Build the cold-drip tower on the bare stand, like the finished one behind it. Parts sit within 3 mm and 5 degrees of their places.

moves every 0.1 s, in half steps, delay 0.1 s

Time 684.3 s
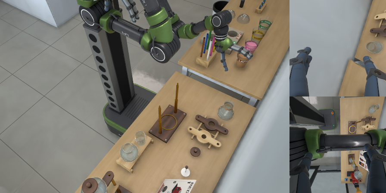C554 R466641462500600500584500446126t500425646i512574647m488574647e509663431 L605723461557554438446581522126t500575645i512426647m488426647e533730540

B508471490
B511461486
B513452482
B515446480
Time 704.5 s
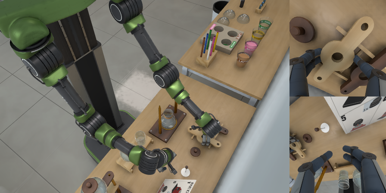C554 R509780352510599513421516441026t500478645i512521647m488521647e422739388 L567814403500600500506500600075t500546645i512454646m488453646e513722444

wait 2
R498494501 L497494504
R498484501e504484498 L497484504e504480495
R498468501e504468498 L497468504e506462494
R499452503e504452498 L498450501e506446494
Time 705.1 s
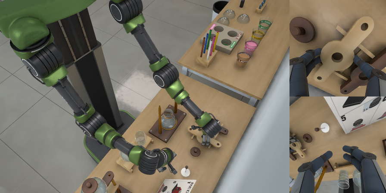C554 R509779352510599513421516441026t500478645i512521647m488521647e422739388 L567814403500600500506500600075t500546645i512454646m488453646e512722444

R497438504e504446498 L496436502e500450500
R497434504e504446495 L496432502e497452504
R498438501e504446495 L497436504e498450501
R498446501e504446495 L499444503e503444496
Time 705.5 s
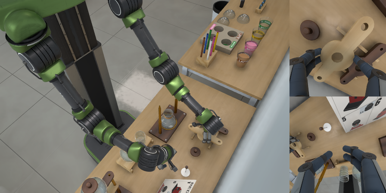C554 R509769352510599513421516441026t500478645i512521647m488521647e422730388 L567804403500600500506500600075t500546645i512454646m488453646e512715445

R498450501e503446496 L499448503e506442494
R498450501e503446496 L498448501e506442494
R498448501e503446496 L496446502e504442495
R498448501e503446496 L496446502e504440495
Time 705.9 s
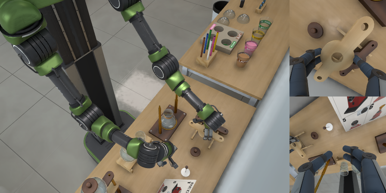C554 R509760352510599513421516441026t500478645i512521647m488521647e422721388 L567795403500600500506500600075t500546645i512454646m488453646e512706445

R498448501e503446496 L496446502e506440494
R498456501e504446498 L498454501e509436491
R498468501e502454499 L498466501e511440487
hold
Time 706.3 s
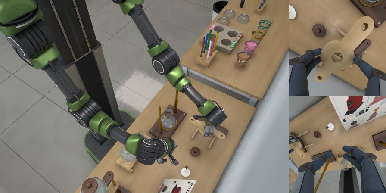C554 R509751352510599513421516441026t500478645i512521647m488521647e422712388 L567786403500600500506500600075t500546645i512454646m488453646e512696445

hold
hold
hold
hold
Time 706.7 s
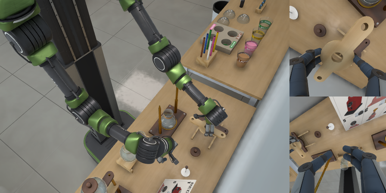C554 R509750352510599513421516441026t500478645i512521647m488521647e422709388 L567785403500600500506500600075t500546645i512454646m488453646e513692444

L497496504
L497494504500502500500
L494488506500506500500
L491478509500514500500
L487466514500526500500
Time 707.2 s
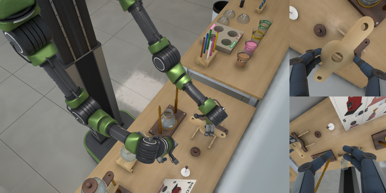C554 R509750352510599513421516441026t500478645i512521647m488521647e422709388 L567784403500600500508500600075t500546645i512454646m488453646e512693444

L483452518500536500500
L476444522500544500500
L473438526500546500500
L468434529500548500500
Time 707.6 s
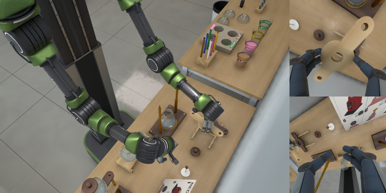C554 R509750352510599513421516441026t500478645i512521647m488521647e422709388 L565777406499600500526500596075t500546645i512454646m488453646e504702452

L467430532500548500500
L463428536500548500500
L459424543500548500500
L455420547500546500500
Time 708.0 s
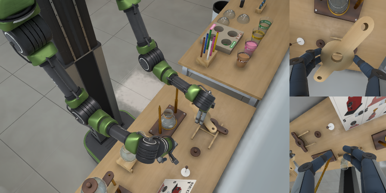C554 R509750352510599513421516441026t500478645i512521647m488521647e422709388 L559766411499600500553501585075t500546645i512454646m488453646e494710462

L450416550500548500500
L443414554500548500500
L438414559500548500500
L433414561500548500500
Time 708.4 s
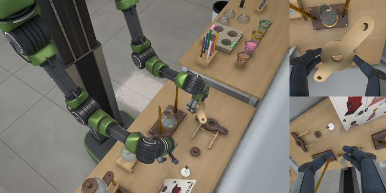C554 R509750352510599513421516441026t500478645i512521647m488521647e422709388 L551752420499600500575501566075t500546645i512454646m488453646e484715473

L430420563500548500500
L423426563501548502500
L416438559501546502500
L411454553501546502500
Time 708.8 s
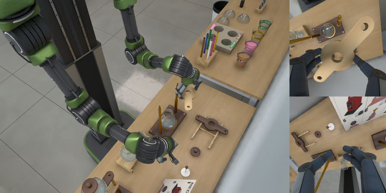C554 R509750352510599513421516441026t500478645i512521647m488521647e422709388 L539738430499600500591501542075t500546645i512454646m488453646e474718484

L404476545500548500500
L401498536500548500500
L401516527501546502500
L412526518501538502500
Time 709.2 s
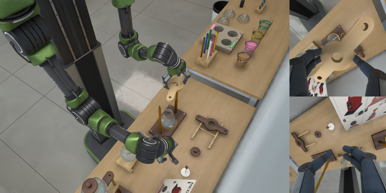C554 R509750352510599513421516441026t500478645i512521647m488521647e423709388 L523732438500600500599500514075t500546645i512454646m488453646e464718499

L432528512499530503500
L460518506
hold
hold
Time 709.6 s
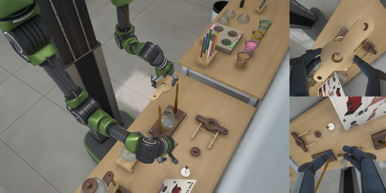C554 R509750352510599513421516441026t500478645i512521647m488521647e423709387 L510736441499600501600501494075t500546645i512454647m488453646e458716512

L500498500500500500500
L498498501
L500498500
L503500494
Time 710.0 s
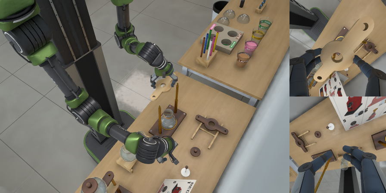C554 R509750352510599513421516441026t500478645i512521647m488521647e423709387 L510737441499600500600502494075t500546645i512454647m488453646e458716512

L513502482
L523504467
L530506459
L530508459
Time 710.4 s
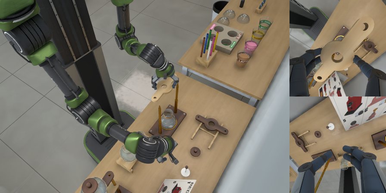C554 R509750352510599513421516441026t500478645i512521647m488521647e423709388 L512737438498600501600502494075t500546645i512454647m488453646e460716509

L523510467497502499500
L514514479
L504520491
L499522498
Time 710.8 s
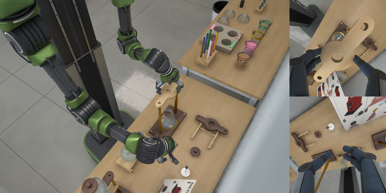C554 R509750352510599513421516441026t500478645i512521647m488521647e423709388 L517739431498600500600502493075t500546645i512454647m488453646e462718503

L498524501
L498524501
L498524501
L498528501
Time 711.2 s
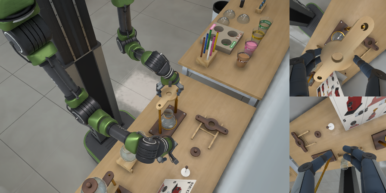C554 R509750352510599513421516441026t500478645i512521647m488521647e423709388 L517743431499600500600501493075t500546645i512454647m488453646e462717504

L498532501
L498542501
L498554501
L498566501
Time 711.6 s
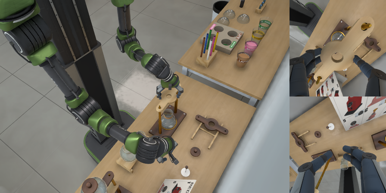C554 R509750352510599513421516441026t500478645i512521647m488521647e423709388 L517749431499600500600501493075t500546645i512454646m488453646e461717506

L498574501
L498578501
L498578501
L498576501
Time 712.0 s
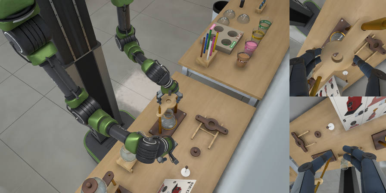C554 R509750352510599513421516441026t500478645i512521647m488521647e423709388 L517762431499600500600501493075t500546645i512454646m488453646e460717508

L498572501
L498562501
L499550503
L498536501
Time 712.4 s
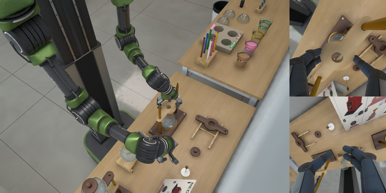C554 R509750352510599513421516441026t500478645i512521647m488521647e423709388 L517775431499600500600501493075t500546645i512454647m488453646e459716509

L498522501
L498510501
hold
hold
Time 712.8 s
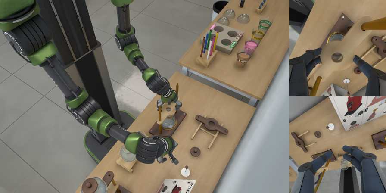C554 R509750352510599513421516441026t500478645i512521647m488521647e423709388 L517780431499600500600501493075t500546645i512454647m488453646e459716509

hold
Lt500482498i500514499m500515499
Lt500497500i500502500m500503500
Lt500501500i500499500m500499500
Lt500502500i500498500m500498500
Lt500503500i500497500m500497500
Lt500507500i500494500m500494500
L498500501
Lt500504501i500498500m500498500
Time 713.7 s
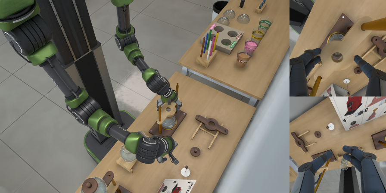C554 R509750352510599513421516441026t500478645i512521647m488521647e423709388 L517780431499600499600501493084t500550645i512450647m488449646e459716509

Lt500501501m500501500
Lt500499501
Lt500499500
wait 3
L498496501
L498490501
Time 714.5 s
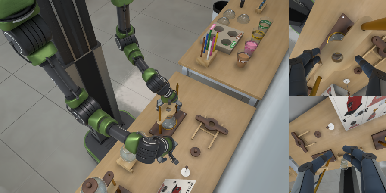C554 R509750352510599513421516441026t500478645i512521647m488521647e423709388 L517780431499600499600501493089t500554645i512447647m488447646e459716509

L498480501500498500500
L496464502
L493452499497492504500t500495500i500505500m500505500
L484450500496482509500
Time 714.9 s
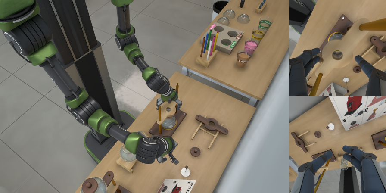C554 R509750352510599513421516441026t500478645i512521647m488521647e423709388 L517776431499600499600501494089t500553645i512448647m488447646e459716509

L476456497493472513500t500498500i500501500m500501500
L468466499491466516500t500491500i500507500m500507500
L464474497490462519500t500497500i500502500m500502500
L462478498491458521500t500491500i500507500m500507500
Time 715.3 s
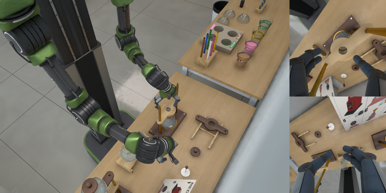C554 R509750352510599513421516441026t500478645i512521647m488521647e423709388 L512769430491599494599509510076t500547645i512453647m488453646e459716508

L463480495491458521500t500503500i500499500m500499500
L463482495491458521500
L463486495490458524500
L464488497490458524500
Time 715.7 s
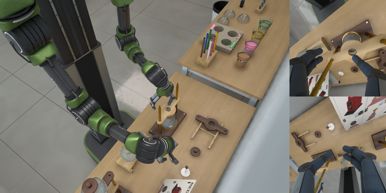C554 R509750352510599513421516441026t500478645i512521647m488521647e423709388 L506766429482597485592522533076t500547645i512454647m488454647e460717508

L464490497493460524500
L467492498493460524500
L468494495493460524500
L469498494491460525500
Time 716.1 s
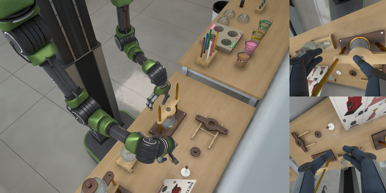C554 R509750352510599513421516441026t500478645i512521647m488521647e423709388 L500764428473593474576537553077t500548645i512453647m488453646e459717508

L468500495491460525500
L470500496492462527500
L470500496494462526500
L471502493494462526500
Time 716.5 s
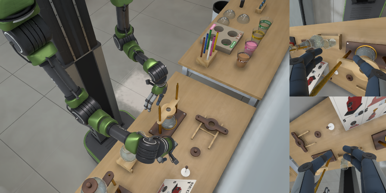C554 R509750352510599513421516441026t500478645i512521647m488521647e423709388 L494764427467586462555550567078t500548645i512453647m488453646e458716509

L473504492494460526500
L473504492494460526500
L476504493494460526500
L476504493494460526500
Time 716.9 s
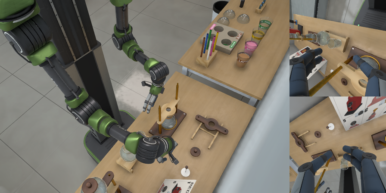C554 R509750352510599513421516441026t500478645i512521647m488521647e423709388 L490764425465579450529560575078t500548645i512453647m488453646e456716510

L476506493494460526500
L476506490494460526500
L476506490494460526500
L477504492496460525500
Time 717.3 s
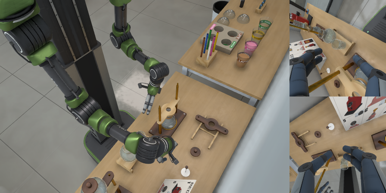C554 R509750352510599513421516441026t500478645i512521647m488521647e423709388 L486765423466572439500565576078t500548645i512453647m488453646e453715512

L479504491496460525500
L479504491496460525500
L479506491496460525500
L481506490497460524500
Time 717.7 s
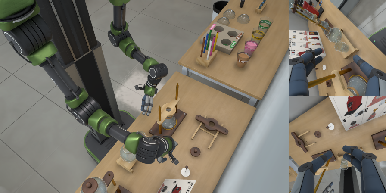C554 R509750352510599513421516441026t500478645i512521647m488521647e423709387 L482766421472565430472565571078t500548645i512453647m488453646e450714515

L481504490497460524500
L481504490498460526500
L481502490496460527500
L483502489498460526500
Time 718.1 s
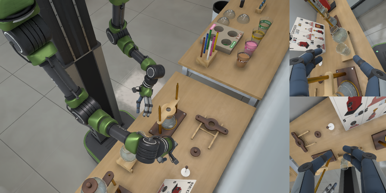C554 R509750352510599513421516441026t500478645i512521647m488521647e423709387 L479767418481561423446559560078t500548645i512453647m488453646e448712518

L483502489498460526500
L484502488498462526500
L484502488497462529500
L486500487497462529500
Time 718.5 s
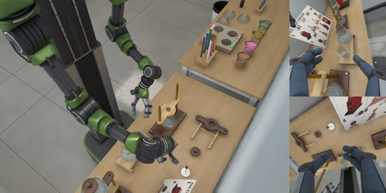C554 R509750352510599513421516441026t500478645i512521647m488521647e423709387 L477767416490558419425549544078t500548645i512453647m488453646e446711522

L488498486497462529500
L488498486497462529500
L491498487498464530500
L491500487498464530500
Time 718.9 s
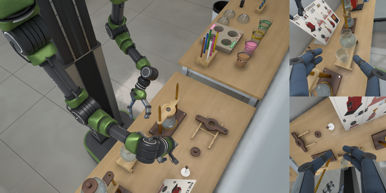C554 R509750352510599513421516441026t500478645i512521647m488521647e423709387 L475767413500556417409535524078t500548645i512453647m488453646e446709526

L492500486499464532500
L492500489499466532500
L493500490499466532500
L493500492498470530500
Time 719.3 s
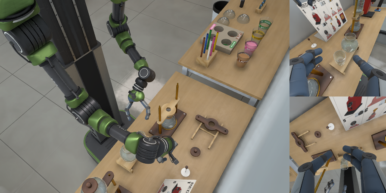C554 R509750352510599513421516441026t500478645i512521647m488521647e423709387 L474767411507556418401516503078t500548645i512453647m488453646e448709528

L494502494499474528500
L497502495499482519500
L497502499501490511500
hold
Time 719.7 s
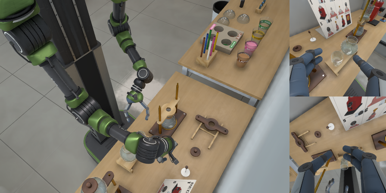C554 R509750352510599513421516441026t500478645i512521647m488521647e423709387 L474768409510557419401501488078t500548645i512453647m488453646e449708530

L498498501
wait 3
R498500501 L498502501
R498512501e500512500 L498512501e500514500
R498530501e500530500 L498530501e500530500
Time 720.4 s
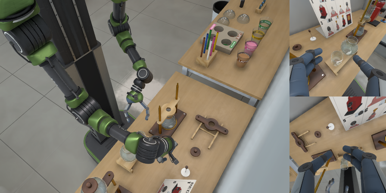C554 R509750352510599513421516441026t500478645i512521647m488521647e423709387 L474768409510558419401500488078t500548645i512453647m488453646e449708530

R498548501e500546500 L498548501e500546500
R498560501e500552500 L498562501e501554497
R498560501e500552500 L498560501e501554497
R498554501e500552500 L498556501e500552500
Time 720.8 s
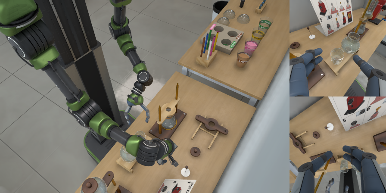C554 R509757352510599513421516441026t500478645i512521647m488521647e423715387 L474775409510558419401500488078t500548645i512453647m488453646e449715530

R499550503e500552500 L498550501e500552500
R497546504e500552500 L498548501e498552501
R497538504e502552499 L498538501e497550504
R498520501 L499522503
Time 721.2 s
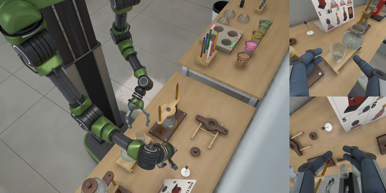C554 R509767352510599513421516441026t500478645i512521647m488521647e422724388 L474785409510558419401500488078t500548645i512453647m488453646e449724530

hold
hold
hold
hold
